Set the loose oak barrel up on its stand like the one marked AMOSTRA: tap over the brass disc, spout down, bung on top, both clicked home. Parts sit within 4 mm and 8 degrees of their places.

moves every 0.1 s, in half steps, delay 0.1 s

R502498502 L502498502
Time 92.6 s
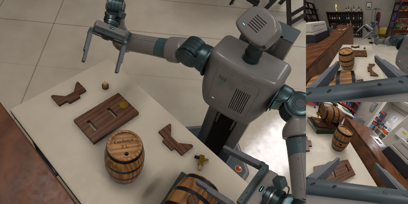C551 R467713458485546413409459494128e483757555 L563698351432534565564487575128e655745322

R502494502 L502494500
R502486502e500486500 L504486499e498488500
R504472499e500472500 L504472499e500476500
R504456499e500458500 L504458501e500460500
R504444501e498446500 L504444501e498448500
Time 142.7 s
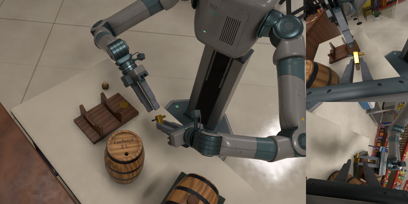C551 R523731423558557442542418461044e461730535 L530741414449558563583516553021e647716387

R528528477
R532532474
R530528474
R521520482
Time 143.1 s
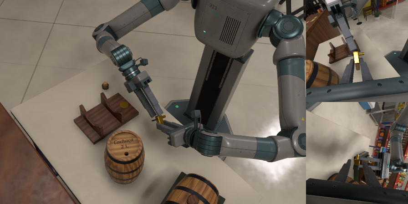C551 R527736419558558442542418460044e464733531 L530741414449558563583516553021e647716387

R514510489500500500460
R506504497500500500460
R502500500500500500461
hold
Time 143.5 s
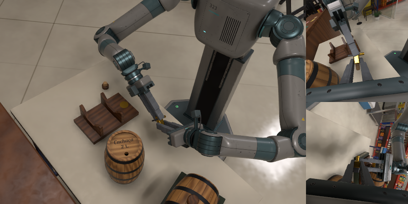C551 R529738417558558442542418460021e465734530 L530741414449558563583516553021e647716387

hold
hold
L501498504500500500527
hold
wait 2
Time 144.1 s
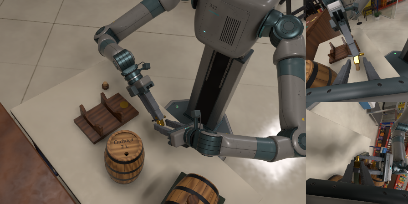C551 R529738417558558442542418460021e465734529 L530741414449558563583516553048e647716387

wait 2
L502498502
L506496497
L509490492
L518478478500498500500
R500498502500502500500 L526464463500494498500
R498494502502506498500 L530450442501482492500
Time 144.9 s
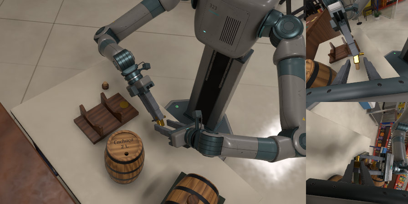C551 R529738417558558442542418460021e465734529 L531739413449558563583516553048e648715387

R492488501506512497500 L527438426500468488504e539444481
R480474502515528491500 L519432413502450479500
R466458502524544486500 L513432404502438475530
R452444503533560480500 L508438407501436473500
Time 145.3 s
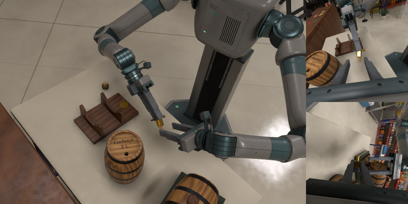C551 R527736417554559440535419452021e464732529 L535729399442563552572509569066e656704383

R443434502539570477500 L506444418502442477532
R438430503540576475500e486456456 L504458442501456484500
R438428503542580474500 L503474463500472490500
R436428505542582474500 L501486484
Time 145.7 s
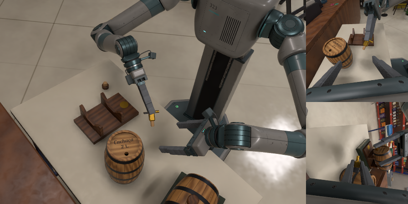C551 R519727417540565436507428431021e461727526 L536721387437569535550501587112e659697382

R438428505544582474500 L501492494500494498500
R442432494542582474500
R451438478544582474500e501408406
R467448443542580474500e508384395
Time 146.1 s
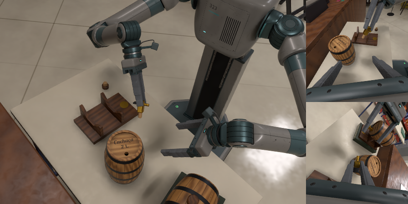C551 R507715417519578440457452424021e460713511 L536720385437571531544500590112e659695381

R478456411542580474500e520364383
R489464380542580476500e540358371
R496468367540580476500e561360367
R500474366539576479500e580368370
